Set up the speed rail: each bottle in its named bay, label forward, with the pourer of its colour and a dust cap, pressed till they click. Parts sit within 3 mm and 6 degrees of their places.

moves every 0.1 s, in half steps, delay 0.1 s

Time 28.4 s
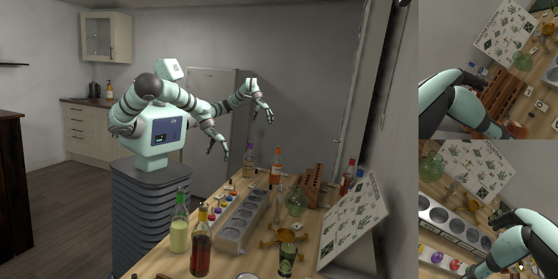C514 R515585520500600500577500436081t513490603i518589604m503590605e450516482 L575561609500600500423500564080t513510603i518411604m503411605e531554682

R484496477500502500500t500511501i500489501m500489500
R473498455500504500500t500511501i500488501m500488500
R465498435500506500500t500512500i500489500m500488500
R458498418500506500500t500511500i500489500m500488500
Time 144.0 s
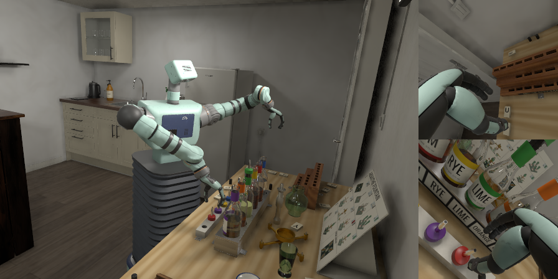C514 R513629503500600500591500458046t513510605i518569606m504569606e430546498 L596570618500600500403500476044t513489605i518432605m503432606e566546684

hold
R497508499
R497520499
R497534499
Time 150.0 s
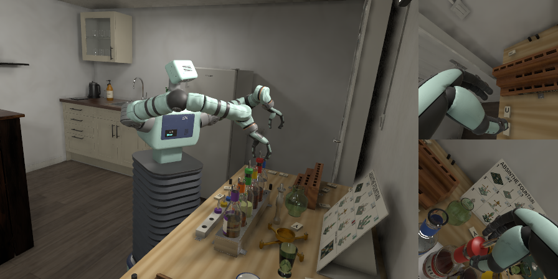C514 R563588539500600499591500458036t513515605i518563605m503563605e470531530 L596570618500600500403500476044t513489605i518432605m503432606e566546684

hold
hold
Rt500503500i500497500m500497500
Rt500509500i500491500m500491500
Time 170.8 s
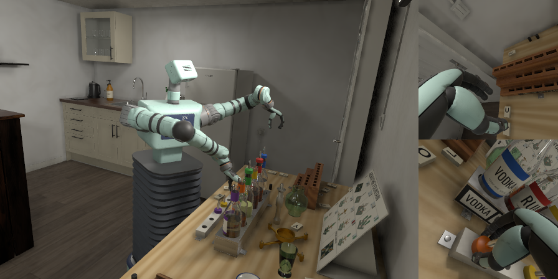C514 R541644563500600500577500436025t513520604i517557605m504558605e477563531 L596570618500600500403500476044t513489605i518432605m503432606e566545684

R496460498
R495452496m500489496
R490444480
R485434460e474460464
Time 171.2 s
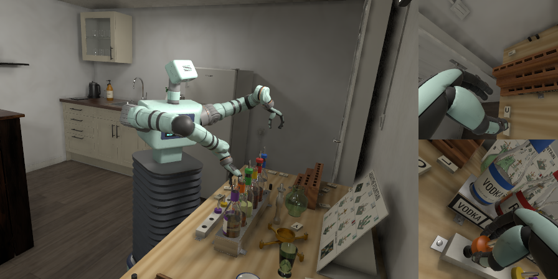C514 R541634561500600500577500436024t513520604i519556605m503558605e475556529 L596570618500600500403500476044t513489605i518432605m503432606e566545684

R480428444
R477426435
R477426430
R475426428
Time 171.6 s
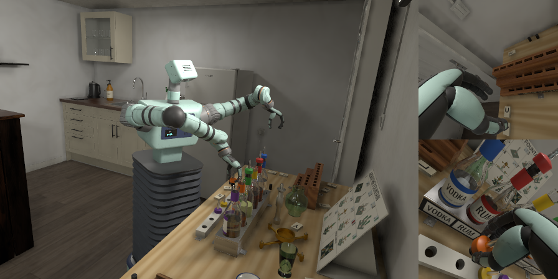C514 R536619547500600500577500436024t513520604i519556605m503558605e465545518 L596570618500600500403500476044t513489605i518432605m503432606e566545684

R475428428
R475428428
R474428427
R474430427
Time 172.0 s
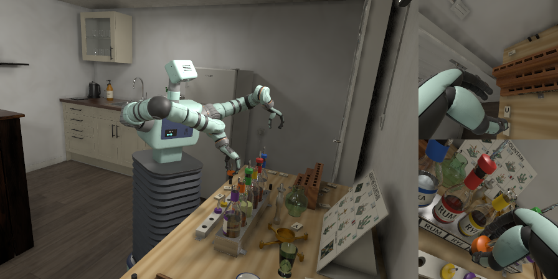C514 R531603531500600500577500436024t513520604i519556605m503558605e451535510 L596570618500600500403500476044t513489605i518432605m503432606e566545684

R478432425e444476477
R482432420e448484480
R487438417
R495444414
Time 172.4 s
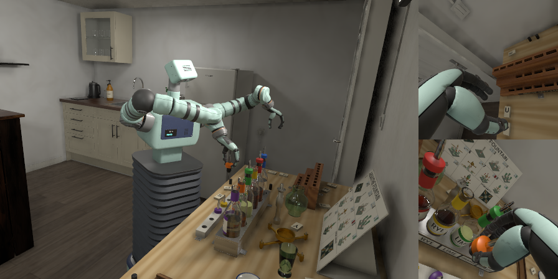C514 R528589513500600500577500436024t513520604i519556605m503558605e439531505 L596570618500600500403500476044t513489605i518432605m503432606e566545684

R507452411
R521464410
R532482418
R537496429t504529489
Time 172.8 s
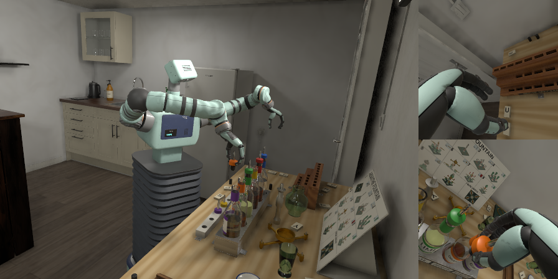C514 R532582494500600501577501436024t513520604i519556605m503558605e440532505 L596570618500600500403500476044t513489605i518432605m503432606e566546684

R531502451
R521504473
R509500488
R499498498
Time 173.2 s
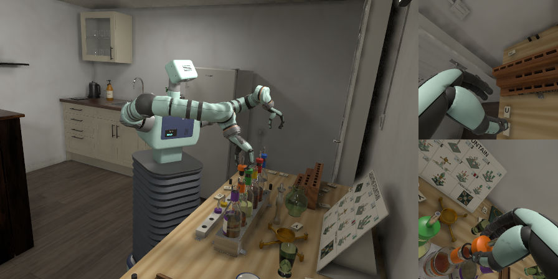C514 R538583486500600500577500436024t513520604i519556605m503558605e445535506 L596570618500600500403500476044t513489605i518432605m503432606e566546685

hold
hold
R499506498
R499512498
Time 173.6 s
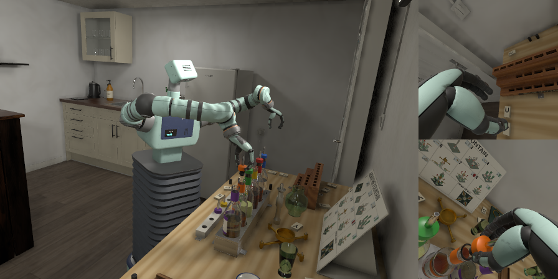C514 R538583486500600500577500436024t513520604i519556605m503558605e445536506 L596570618500600500403500476044t513489605i518432605m503432606e566546684

R498516501
R497516502
R496518500
R496522500t503523493i498485495m501492497
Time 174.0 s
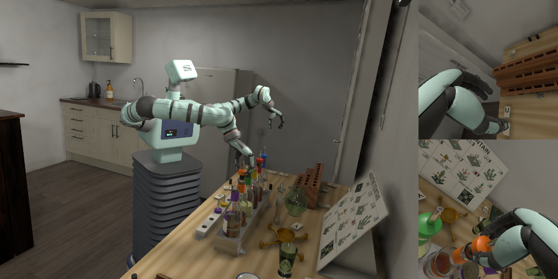C514 R538588486500600500577500436024t513520604i519556605m503558605e445538506 L596570618500600500403500476044t513489605i518432605m503432606e566546684

R497522502t501508498i499495498m500497499
R498518501t500499500i500501500m500501500
R498508501i501501500m500501500
Rt500499500i501501500m500502500
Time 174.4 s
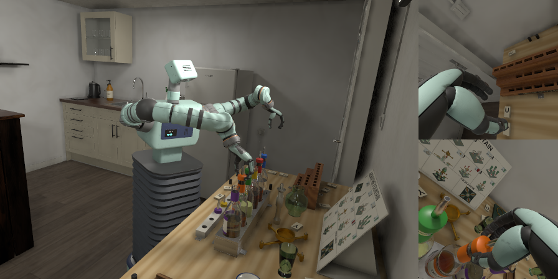C514 R538592486500600500577500436028t513518605i519558605m503559605e446540505 L596570618500600500403500476044t513489605i518432605m503432606e566546684

Rt500499500i500502500m500502500
Rt500495500i500505500m500505500
R496490500t500496500i499505500
R496482500t500498500i499503500m500502500
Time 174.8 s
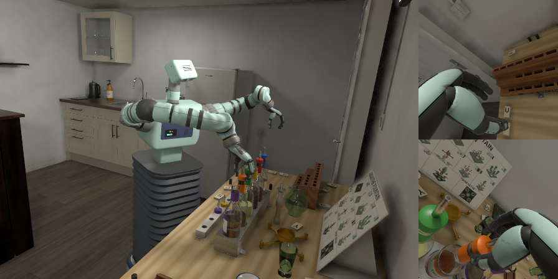C514 R538591486500600500577500436036t513515605i519563605m503564605e445539505 L596570618500600500403500476044t513489605i518432605m503432606e566546684

R496478500
R496478500t500501500m500499500
R496486500
hold
